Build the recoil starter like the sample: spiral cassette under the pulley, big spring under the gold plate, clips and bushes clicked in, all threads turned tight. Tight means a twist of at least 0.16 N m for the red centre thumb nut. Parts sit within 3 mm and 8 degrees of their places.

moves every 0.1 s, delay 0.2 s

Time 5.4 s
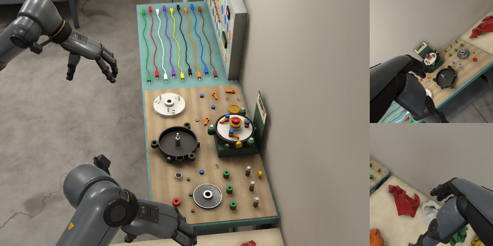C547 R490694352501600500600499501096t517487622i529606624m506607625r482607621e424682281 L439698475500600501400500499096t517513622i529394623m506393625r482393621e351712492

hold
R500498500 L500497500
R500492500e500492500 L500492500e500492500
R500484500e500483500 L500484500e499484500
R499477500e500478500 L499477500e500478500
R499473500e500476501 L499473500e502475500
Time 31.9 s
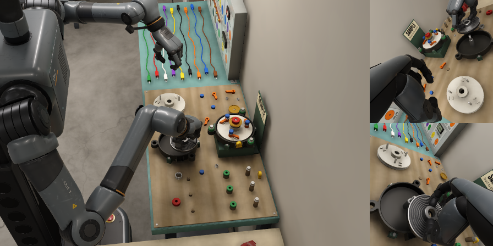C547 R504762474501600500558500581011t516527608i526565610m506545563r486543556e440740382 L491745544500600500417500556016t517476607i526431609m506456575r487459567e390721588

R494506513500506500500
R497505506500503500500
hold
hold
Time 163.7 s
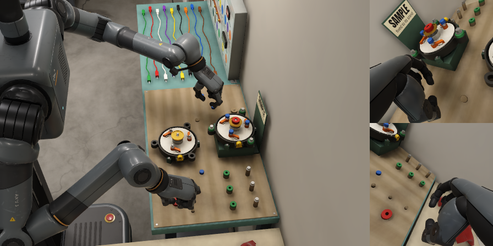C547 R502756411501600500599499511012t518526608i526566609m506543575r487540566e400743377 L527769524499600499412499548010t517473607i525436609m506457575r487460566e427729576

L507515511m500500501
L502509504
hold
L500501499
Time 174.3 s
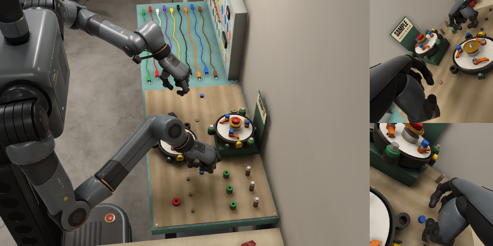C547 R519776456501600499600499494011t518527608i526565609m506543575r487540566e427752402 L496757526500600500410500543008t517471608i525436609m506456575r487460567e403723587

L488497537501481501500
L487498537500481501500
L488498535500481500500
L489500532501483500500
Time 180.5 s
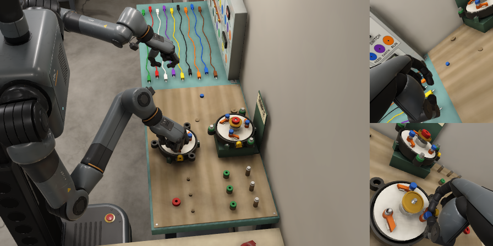C547 R496770472501600500595499468002t517531608i525555609m506544566r487542559e424753410 L486756555500600501400500490008t517471608i525436609m506456575r487460567e378721585

R500509500t505520490i499482488
R500511499m500500501r500500501
R500514499t505521489
R500515500i498481487m500500502r500500502
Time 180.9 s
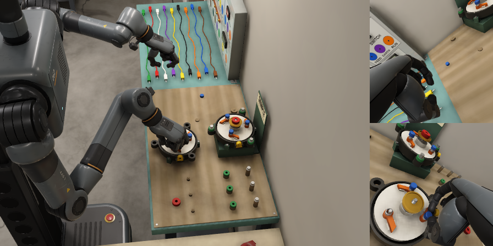C547 R496771472502600500595498468002t516531608i525555609m506544564r487542557e424753410 L486756555500600501400500490008t517471608i525436609m506456575r487460567e378721585

R499515500
Rt506522489
Ri498480488
Rt507523488i499480487
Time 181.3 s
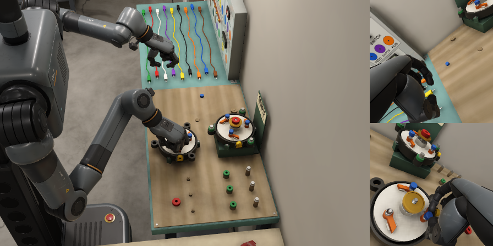C547 R496771472503600501595498468002t514531607i525555608m506544566r487542559e423753410 L486756555500600501400500490008t517471608i525436609m506456575r487460567e378721585

hold
hold
R498506499t509524488i498479487r500500499
R498500499t507519491i499484490
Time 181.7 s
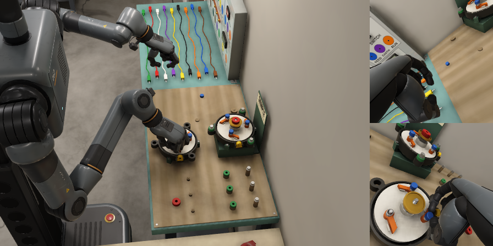C547 R497771472502600501595498468001t512532607i525554607m506544566r487542559e423754410 L486756555500600501401500490008t517471608i525436609m506456575r487460567e378721585

R499499499t502506497i499494497r500499500
Rt500499499i500501499r500500501
Rt500498499i500502499
Rt500497499i500503499
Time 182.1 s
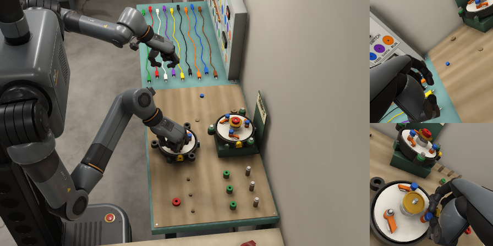C547 R496771472501600500595499468000t511532608i525554608m506544566r487542559e424754410 L486756555500600501401500490008t517471608i525436609m506456575r487460567e378721585

Rt500496500i500503500
Rt503496500i501507501m500500504r500499503
Rt504499501i501507502m500500506r500499504
Rt504500501m500500506r500499505
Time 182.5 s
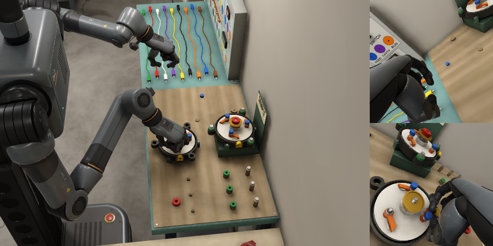C547 R496771472501600499595499468004t511529606i525556607m506544566r487542560e424754410 L486756555500600501400500490008t517471608i525436609m506456575r487460567e378721585

Rt503501501i500503501m500500504r500499504
Rm500500503
hold
Rt501500500r500500501
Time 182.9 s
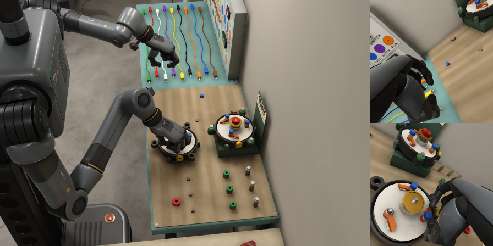C547 R496771472501600499595499468009t516528608i525563609m506544573r487541565e424754410 L486756555500600501400500490008t517471608i525436609m506456575r487460567e378721585

R500499500 L502501499t500501500i500498500
R500493500 L509504497
R500487499 L519507495i500499500
R502485490500498500500 L532513493
R503485479500496500500e501498483 L542517491
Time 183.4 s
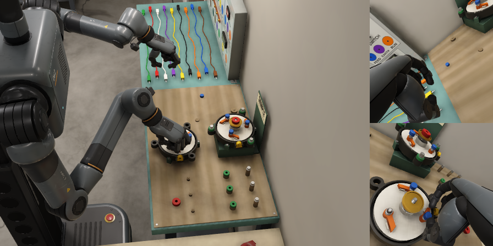C547 R496770472501600499595499468009t517528608i525564609m506544575r487540567e424754410 L488756554500600501401500490010t517472608i526435609m506456575r487460567e380721585

R503486466500494500500e496496471 L547520489
R504487456500491500500e490495463 L548522488
R504488451500490500500e485492460 L545524489
R504488450500490500500e483490460 L540524490
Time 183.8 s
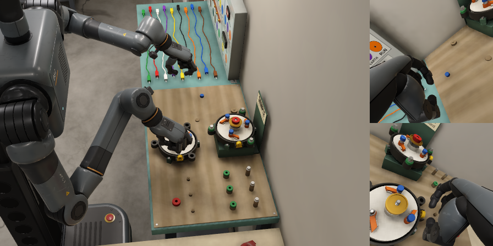C547 R497763464501600499596499473009t517528608i526564609m506544575r487540567e424753404 L504763552500600501401500490010t517472608i526435609m506456575r487460567e397727584

R504489450500490500500e480487461 L528523493
R504490450500490500500 L515520497
R503491449500490500500 L505511499
R503492449500490500500
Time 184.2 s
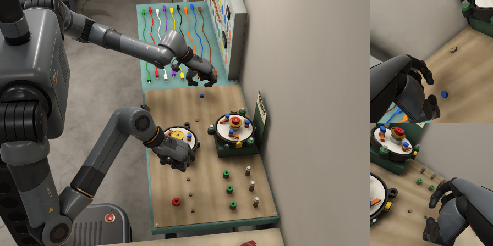C547 R499758443501600500599499488009t517528608i526564609m506544575r487540567e416749387 L521773548499600501401500489010t517472608i526435609m506456575r487460567e413733578

R504494452499490500500
R504497457499491500500
R503501467500494500500
R502504478500496500500
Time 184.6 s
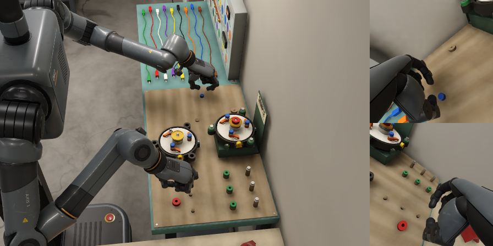C547 R501755421501600500600499504009t517528608i526564609m506544575r487540567e406741374 L522776548500600501401500489010t517472608i526435609m506456575r487460567e413734577

R501503489
hold
hold
hold
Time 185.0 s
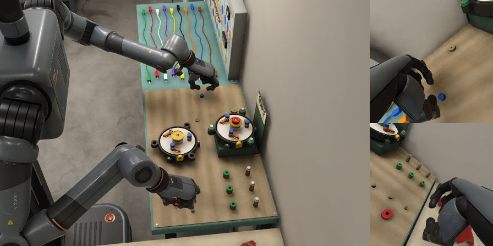C547 R502756411501600500599499511009t517528608i526564609m506544575r487540567e401738370 L522776548500600501401500489010t517472608i526435609m506456575r487460567e413734577

R500500500
L500502500
L499511500
L499519499
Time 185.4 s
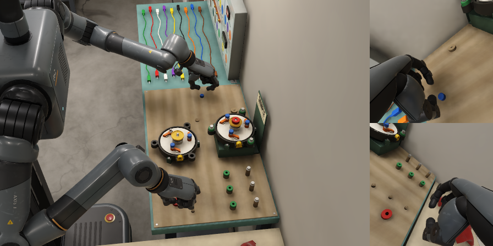C547 R502756411501600499599499511009t517528608i526564609m506544575r487540567e401738370 L522776548500600501401500489010t517472608i526435609m506456575r487460567e413734577

L500519499
L500514500
hold
L499502500
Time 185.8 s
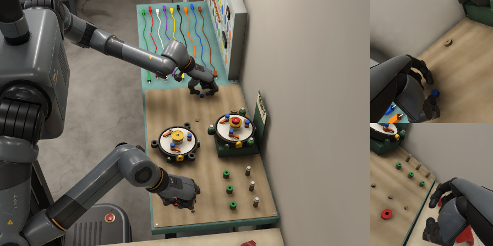C547 R502756411501600499599499511009t517528608i526564609m506544575r487540567e401738370 L522783548500600501401500489010t517472608i526435609m506456575r487460567e413735575

L500500500
Lt500495500i499505500
hold
hold
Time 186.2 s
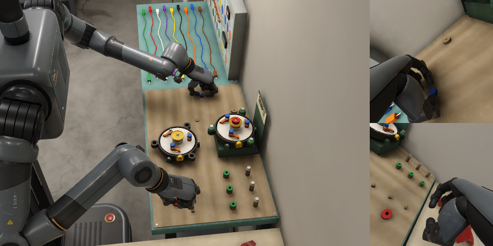C547 R501756411501600499599499511009t517528608i526564609m506544575r487540567e401738370 L522784548500600501401500489010t517472608i526435609m506456575r487460567e412736575

Li499505500
hold
Lt500503500i500501500
Lt501500499i500501499m500500499r500500499
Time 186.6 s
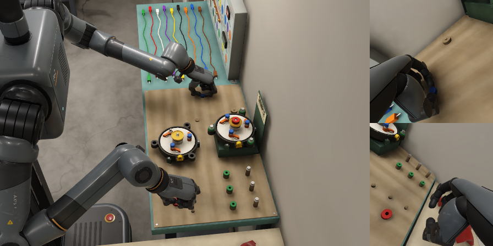C547 R502756411501600499599499511009t517528608i526564609m506544575r487540567e401738370 L522784548500600501401500489002t517468608i525441609m506456575r487460567e412736575

Lt501498498i500502498m500500497r500500497
Lt501496498i500504498
Lt500497499m500500497r500500497
Lm500500497r500500497
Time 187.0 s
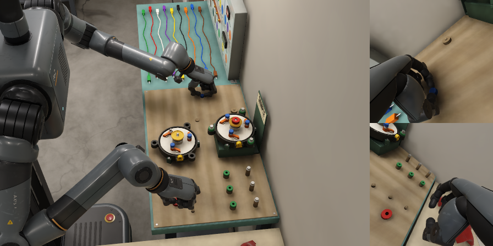C547 R502756411501600499599499511009t517528608i526564609m506544575r487540567e401738370 L522784548500600501401500489002t518468607i525442608m506456573r487460565e412736575

Lt500496499i499504498m500500497
Li500505498m500500497r500500497
L500497500t501495499i500506498m500500497
L500491500
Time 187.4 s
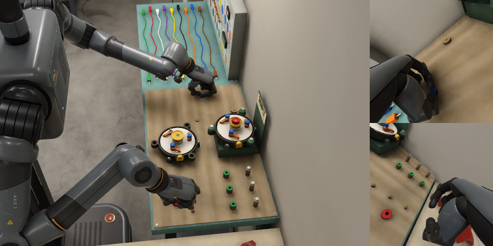C547 R501756411501600500599499511009t517528608i526564609m506544575r487540567e401738370 L522784548500600501401500489002t517468607i525443608m506456569r487460562e412736575

L498485495499499500500t501493498m500500497r500499498
L493483486500497500500
L486483476500494501500i499506497m500500497r500499498
L481484465500491501500e499509489
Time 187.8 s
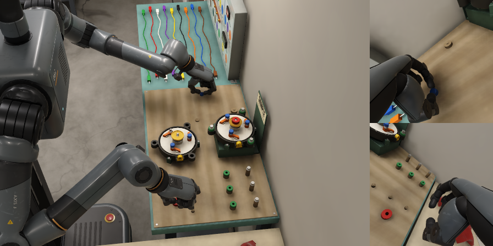C547 R502756411501600499599499511009t517528608i526564609m506544575r487540567e401738370 L521780546500600500401500488002t517468608i525443609m506456566r487459559e412735575

L478485458500490500500e500512485
L476486455500490500500m500499499r500499499
L475487454500490500500
L476488454500490500500
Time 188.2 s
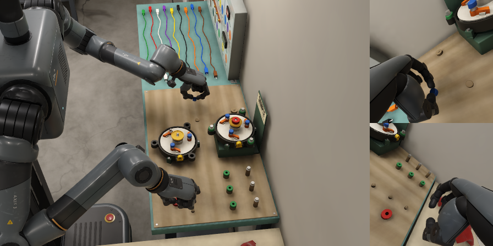C547 R502756411501600499599499511009t517528608i526564609m506544575r487540567e401738370 L513773531500600500403500475002t517468608i525443609m506456564r487459558e412739571

L476490454500490501500
L476491454500489501500
L476493455500490500500e511511469
L478495459500491500500e510509471
